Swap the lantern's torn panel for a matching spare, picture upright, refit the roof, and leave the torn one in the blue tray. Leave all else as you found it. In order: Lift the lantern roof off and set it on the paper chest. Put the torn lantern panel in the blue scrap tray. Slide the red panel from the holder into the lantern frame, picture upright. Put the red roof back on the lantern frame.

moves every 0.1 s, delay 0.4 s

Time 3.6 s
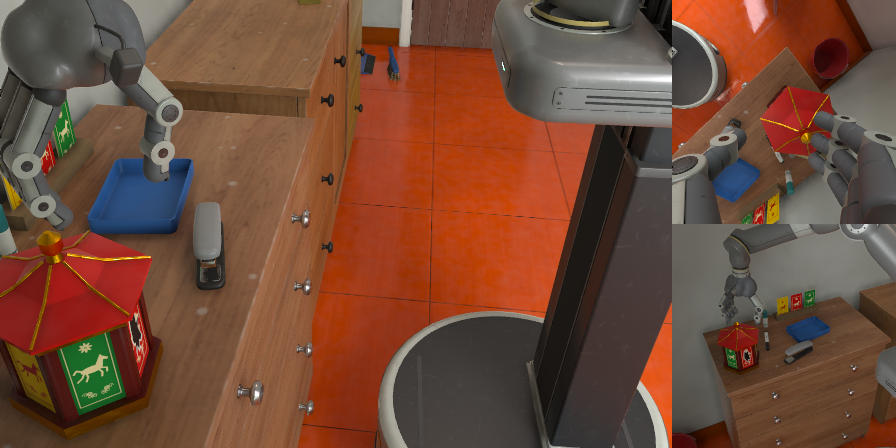C537 R442586384494600495420492440080t500441676i530544678m500544678r470544678e522488446

R498509500t500512500i500498500
Rt500503500i500499500m500499500r500499500
R500500500500500500500t500503499i500497499m500497499r500497499
Rt500504500i500499500m500499500r500499500
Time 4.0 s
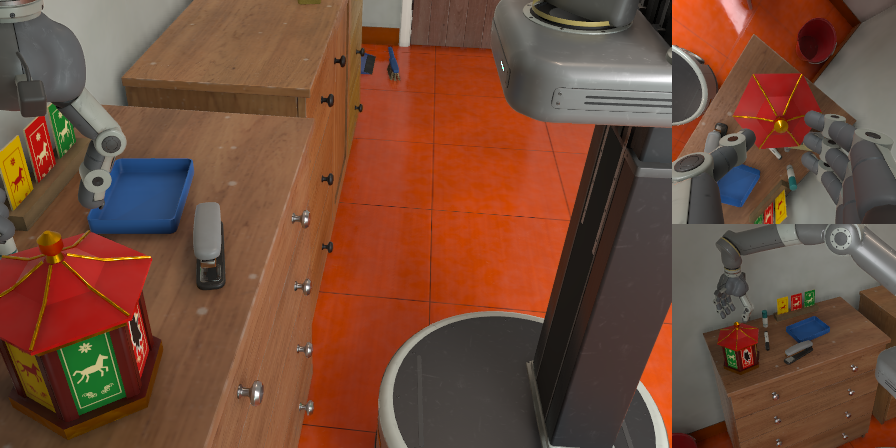C537 R429591382491599495411490455059t500453676i530534678m500535678r470535678e515500441

Rt500505500i500500501
Rt500505500i500501500
R500501500t500502500i500499500m500499500r500499500
R501505500t500503500
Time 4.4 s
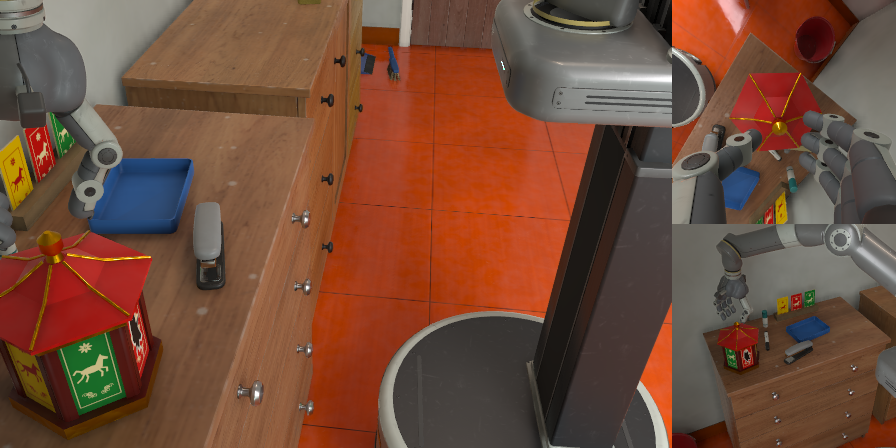C537 R429592382490599495411489456049t500460676i530531678m500532678r470532678e515501441

R501510500t500504500i500498500m500498500r500498500
R502515500t500509498i500495499m500496499r500496499
R502518500t500502500i500499500m500499500r500499500
R502516500i500501500
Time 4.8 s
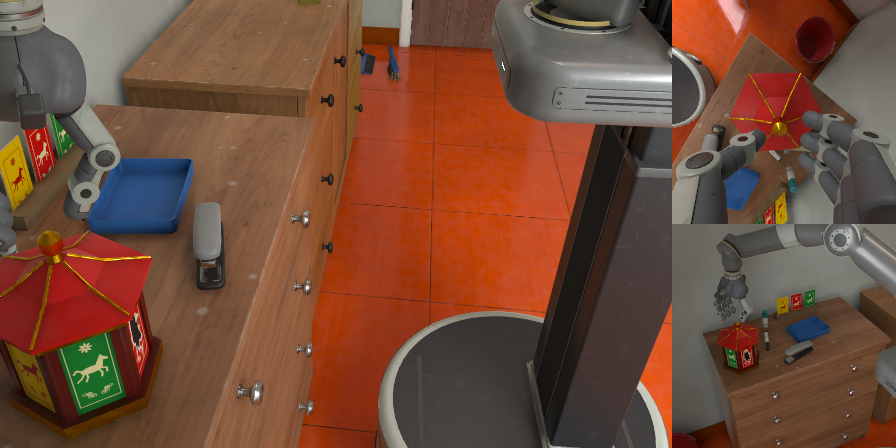C537 R429593382490599495411489456044t500464676i530531678m500532678r470532678e515501441

R502511501
R501505501
Rm500501500r500501500
hold
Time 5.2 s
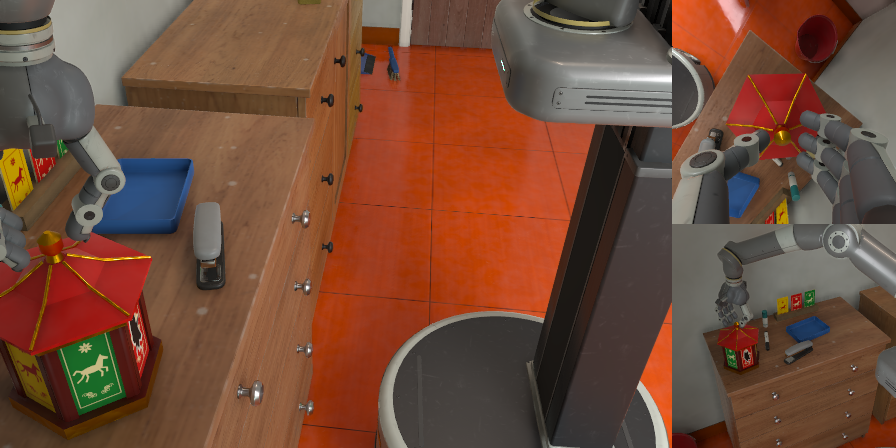C537 R430600382490599495411489456036t500469675i530528678m500529678r470529678e514502440

R500500500t500499500
Rt500508500m500496501
Rm500496501
hold
Rt500505500m500496501
Rm500496501
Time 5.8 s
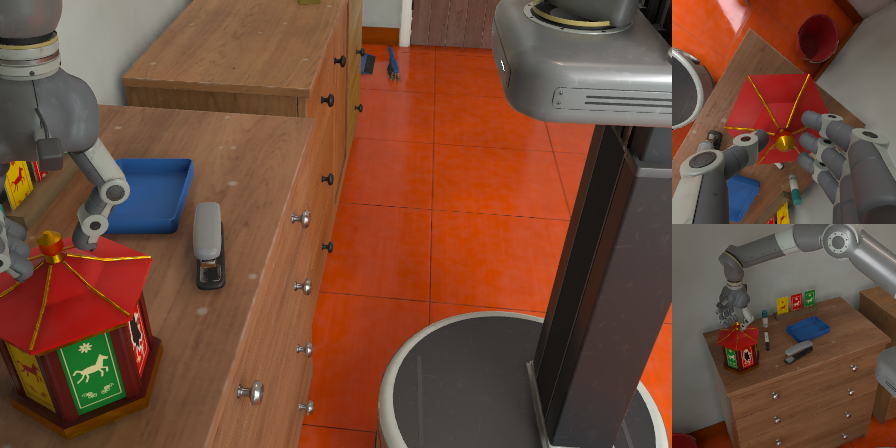C537 R430602382490599495411489456039t500468676i530530678m500530678r470530678e514503440

hold
Rm500496500
Rm500495500
Rm500495500
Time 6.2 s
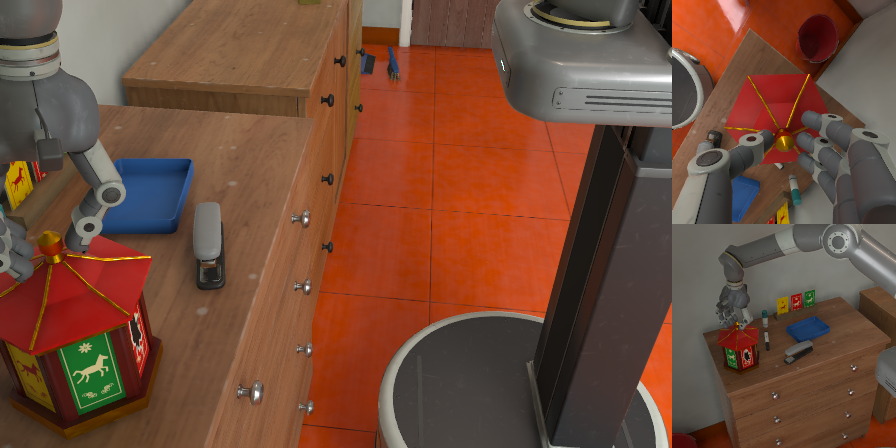C537 R430602382490599495411489456027t500476676i530530678m500526679r470530678e514503440

Rm500495500
Rm500495499
Rm500494499
Rt500501500
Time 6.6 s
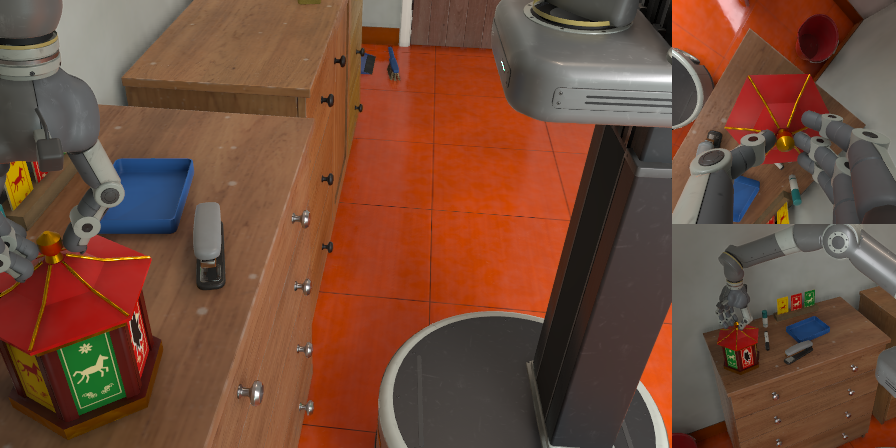C537 R430602382490599495411489456022t500477676i530530678m500522680r470530678e514503440

R500499500t500502500
R500492500t500503500
R500482501t500505499
R501470506
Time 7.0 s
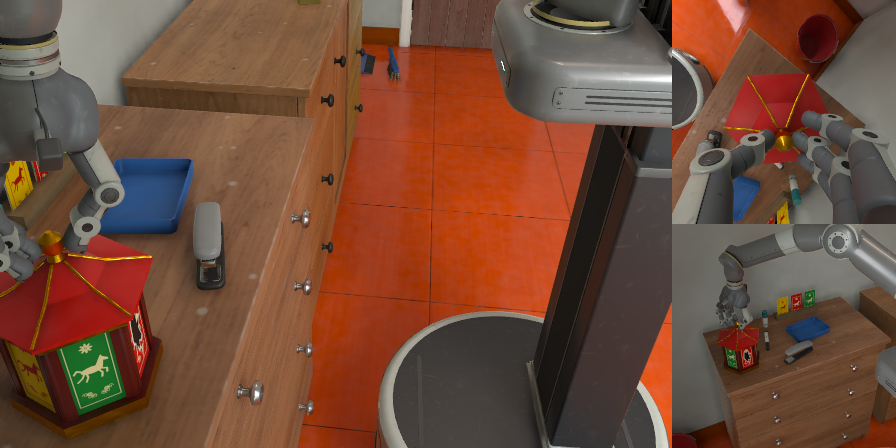C537 R430602382490599495411489456020t500476676i530530678m500520680r470530678e514503440

R503465512
R507472526
R510485538
R511498547
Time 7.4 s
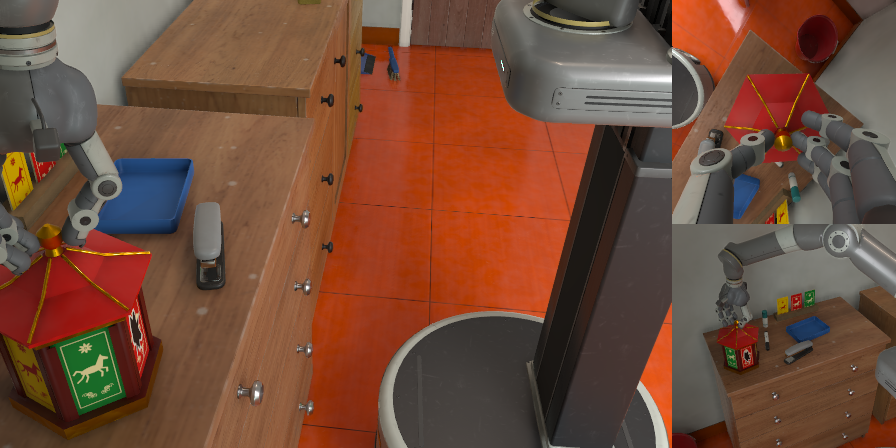C537 R430598382490599495411489456019t500476677i530530678m500519680r470530678e514501441

R512507551
R513512551
R513512551
R513512552
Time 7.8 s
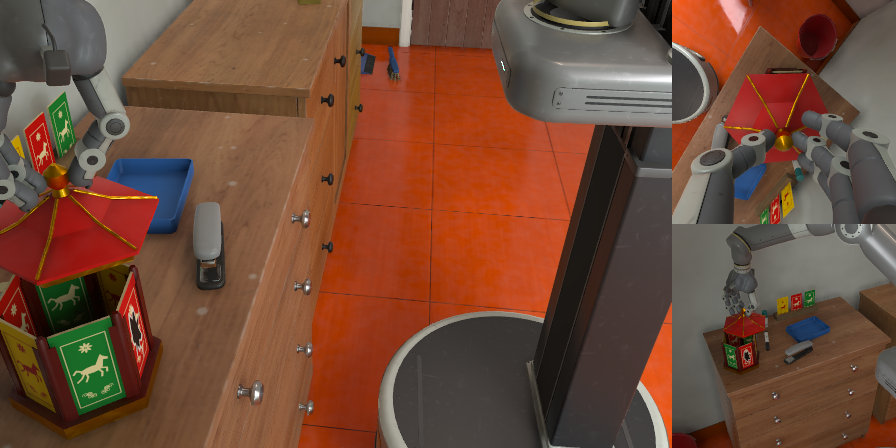C537 R433587393490599495411488456019t500477676i530530678m500519681r470531678e519490448

R512512552
R512512552
R513512551
R513511551
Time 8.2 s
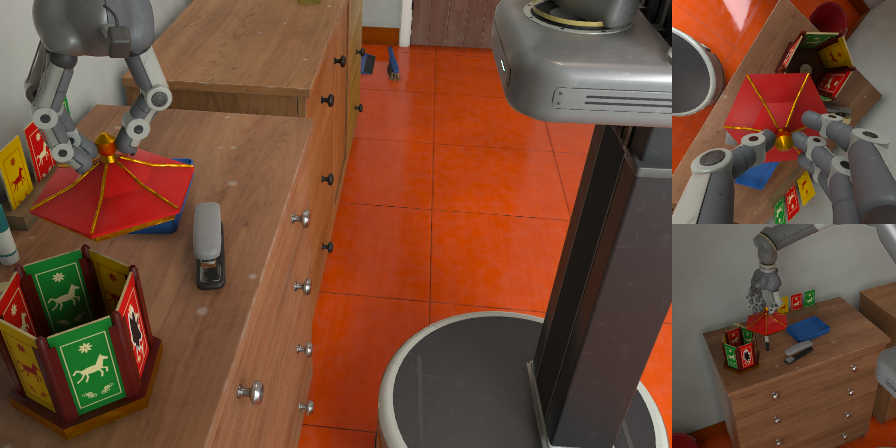C537 R438591415490599495411488456019t500477676i530530678m500519681r470531678e525480460

R513511551
R512512551
R512512552
R513512551
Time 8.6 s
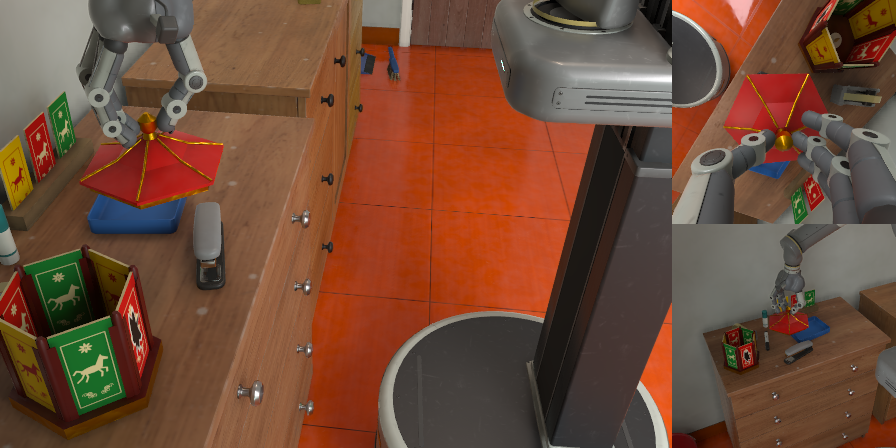C537 R443597438490599495411488456019t500477676i530530678m500519681r470531678e529475470

R513512551
R513512551
R512512551
R512512552
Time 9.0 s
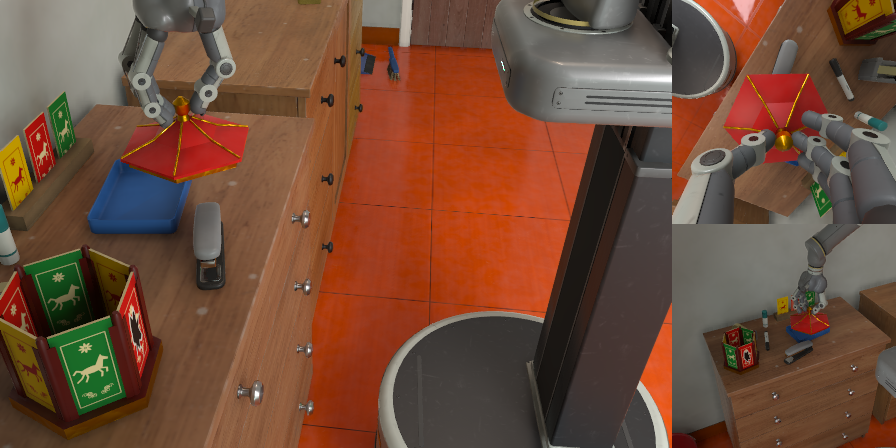C537 R449602461490599495411489456019t500477676i530530678m500519681r470531678e532472480

R513512551
R513514550
R512518548
R509526540
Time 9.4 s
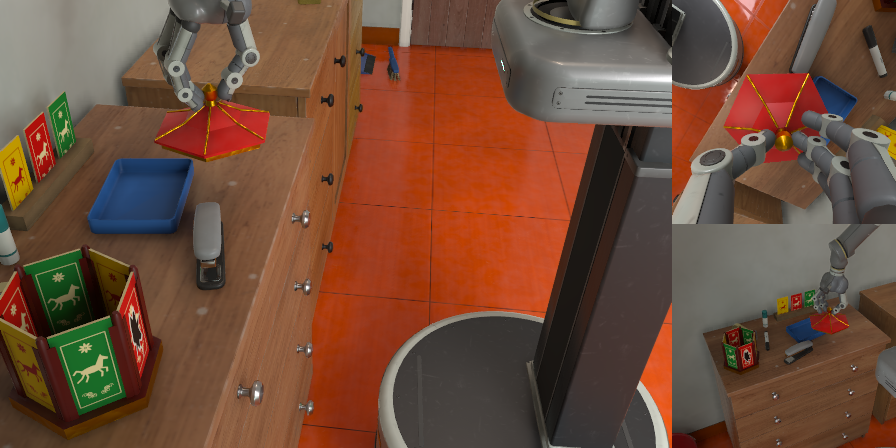C537 R454608484490599495411489456019t500477676i530530678m500519681r470531678e533471489

R507534530
R504535517
R502532507
R501523501
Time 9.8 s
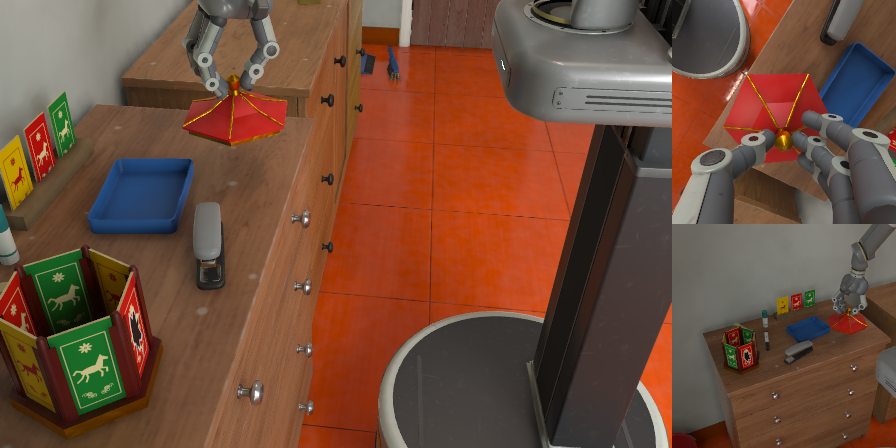C537 R460614507490599495411489456019t500477676i530530678m500519681r470531678e533473500

R500514500
R500506500
hold
hold
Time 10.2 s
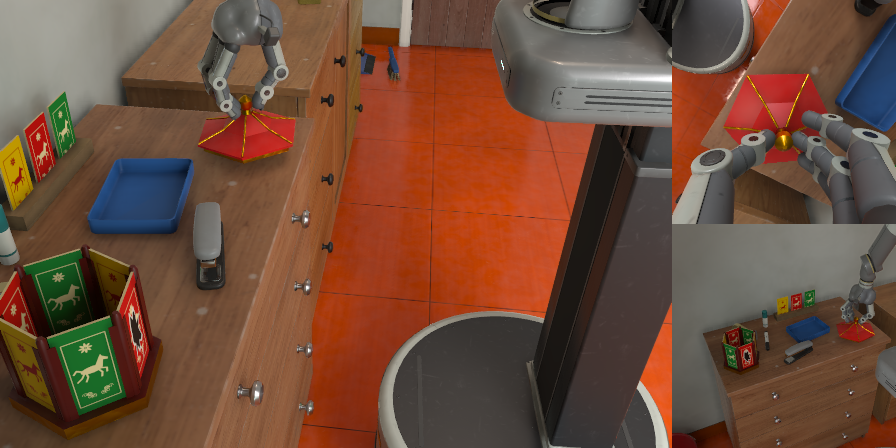C537 R462629515490599495411489456019t500477676i530530678m500519681r470531678e525481507

Rt500500499m500496499
R500500500t500500499m500499500
R500501500t500499500i500501500m500501500r500501500
Rt500498500i500503500m500502500r500503500
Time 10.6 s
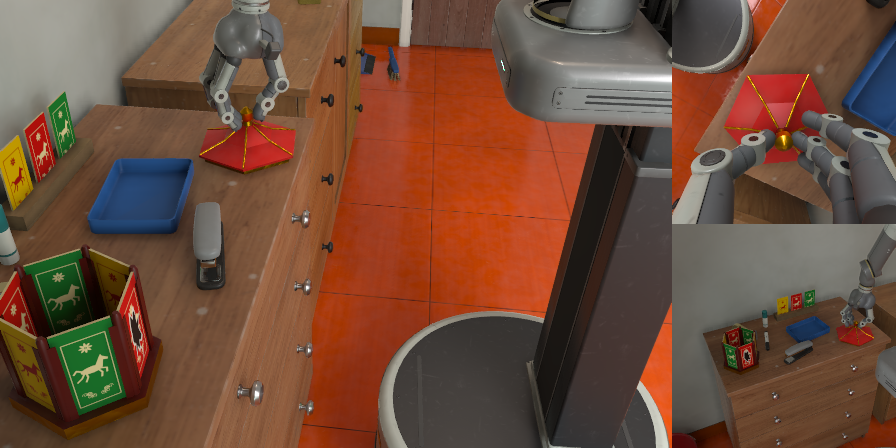C537 R462633515490599495411489456019t500477676i530530678m500519681r470531678e523483508

R500500500t500497500i500504500m500504500r500504500
R500497500t500496500i500505500m500505500r500505500
R500490499t500486500i500512500m500517498r500512500
R500482496t500486500m500517498
R499473487500501500500i500506500m500513498r500506500
R497468475500503499500i500499500m500505499r500499500
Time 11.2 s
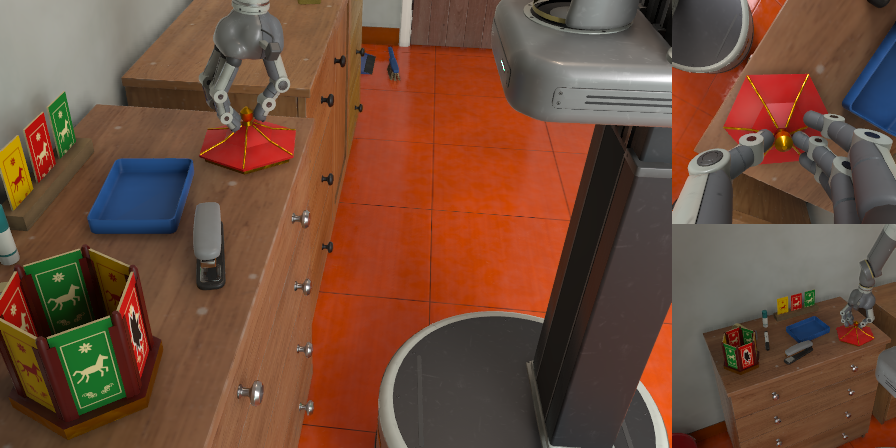C537 R462633515490599495411489456024t500474676i530533678m500522681r470533678e523483508

R495474461501504498500i500496500r500496500
R494484451501505498500i500495500r500495500
R493490447501505498500
R493492447500505498500
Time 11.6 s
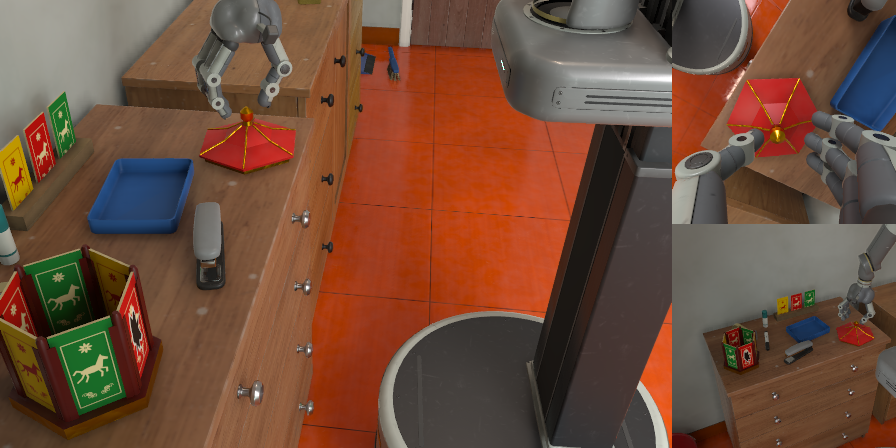C537 R461624511490599495410489457053t500461676i530543678m500538679r470543678e527478505

R493492446500505498500
R493492447501505498500
R493492446501505499500
R493492446500505499500
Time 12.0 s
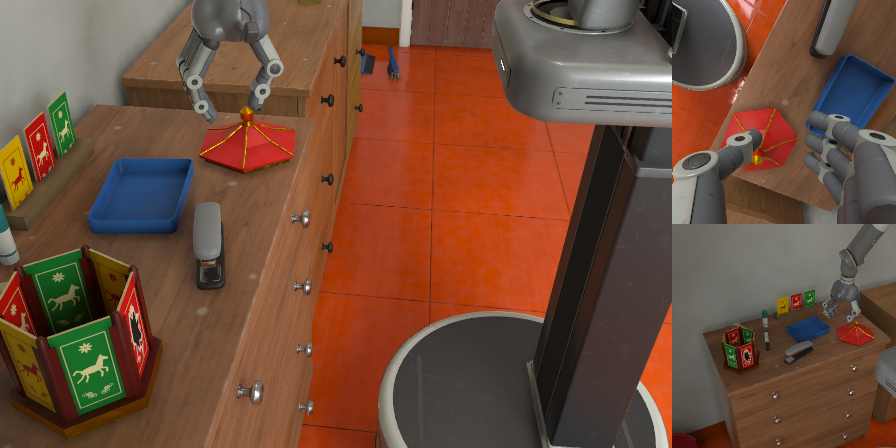C537 R459617490492600497407492464055t500460676i530538678m500538678r470538678e530474491

R493492447500505498500
R493493447500505498500
R493492446500505498500
R493492447500505499500
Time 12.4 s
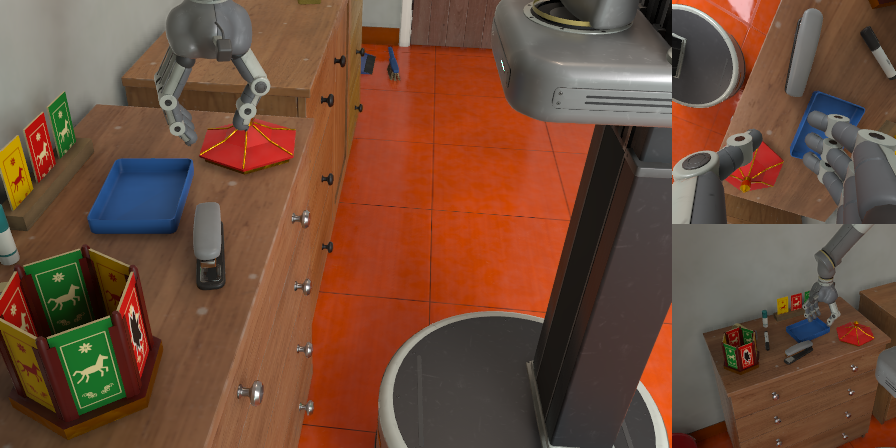C537 R456613466494600499404494472055t500460676i530538678m500538678r470538678e529474478

R493492447500505499500
R493492447500505498500
R493492447500505498500
R493492447500505499500
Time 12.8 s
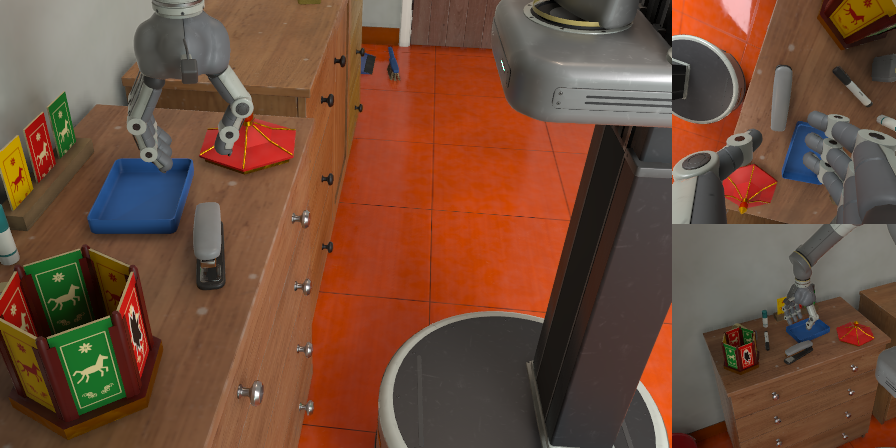C537 R453610442498600500402498479055t500460676i530538678m500538678r470538678e527477467

R493492446499505499500
R493492447499505498500
R492493447500505498500
R493495449500505499500
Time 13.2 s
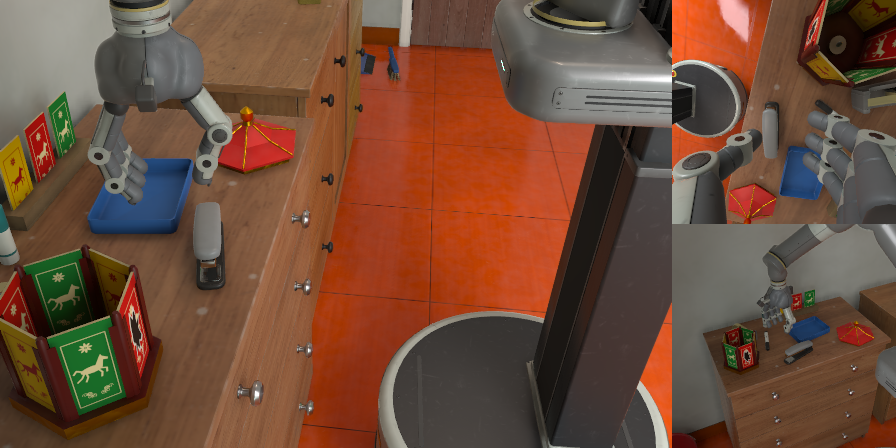C537 R450606418500600501401500488055t500460676i530538678m500538678r470538678e525482455

R495505457499504499500
R496515468499503499500
R497520483
R498518494
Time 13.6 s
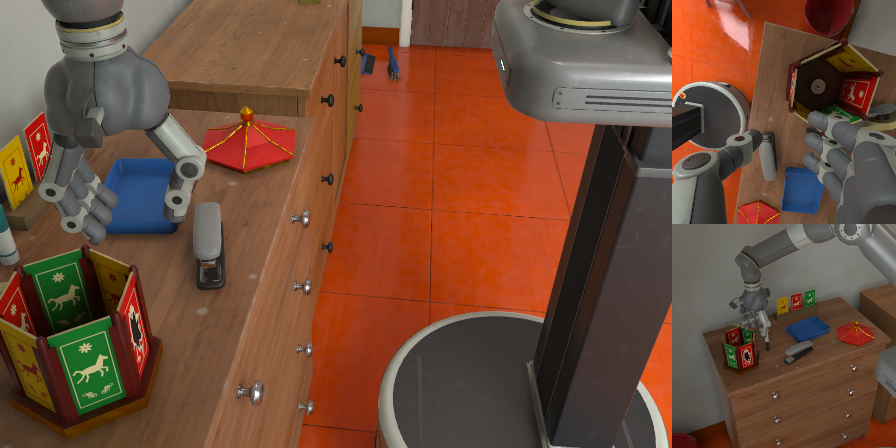C537 R447603394503600501400503495055t500460676i530538678m500538678r470538678e521491444

R500510500
R500503501
hold
hold
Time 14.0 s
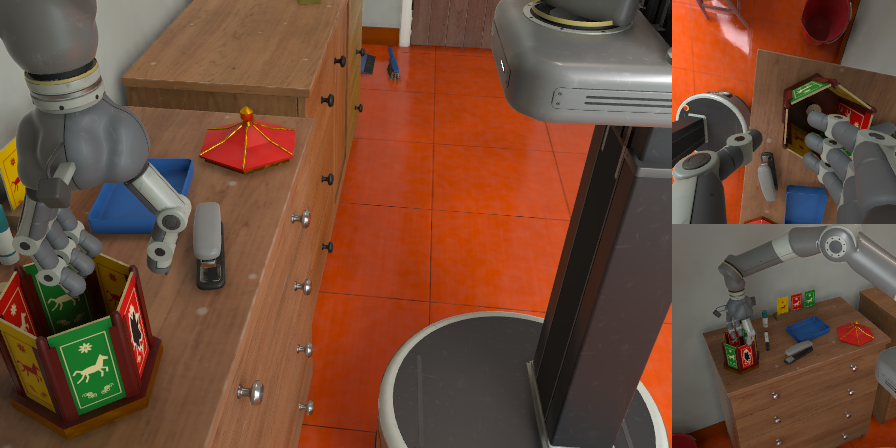C537 R446609382505600501400505499055t500460676i530538678m500538678r470538678e518502435

R500505501t500505500i500496500m500495500r500496500
R500512501t500506500i500495500m500494500r500495500
R500517500r500495500
R500519500t500506500i500495500m500494500r500495500
R500516500t500506500i500495500m500495500r500495500
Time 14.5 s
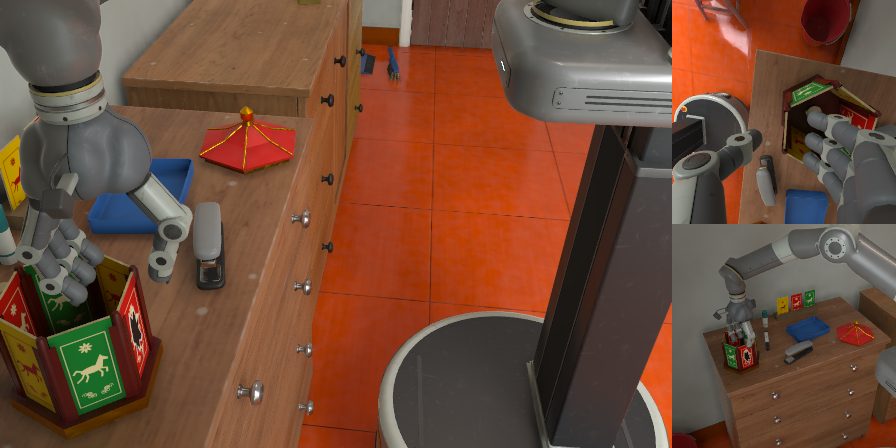C537 R446611382504600500400504499055t500460676i530538678m500538678r470538678e517503435

R500513500i500495500r500495500
Rt500504499i500499500m500498499r500498500
R500501500t500501500i500498500m500499500r500498500
Ri500499500
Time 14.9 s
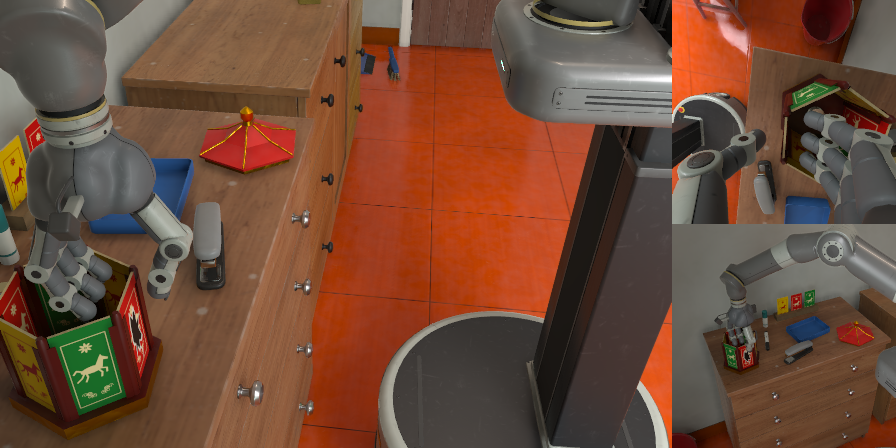C537 R445618382504600500400504499043t500465676i530533678m500532678r470533678e515506434

hold
Rt500504501m500497501
Rt500503501m500494498
Rt500504501m500493498
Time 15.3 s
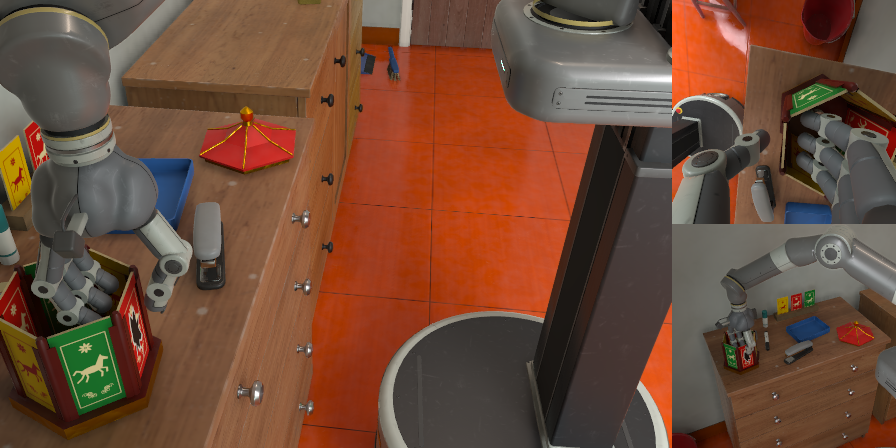C537 R445621382504600500400504499035t500470676i530529678m500528678r470528678e515508433

Rt500504501m500493498
Rt500505500m500495499
Rt500506500m500495499
Rt500506500m500495499
Rt500506499m500495499
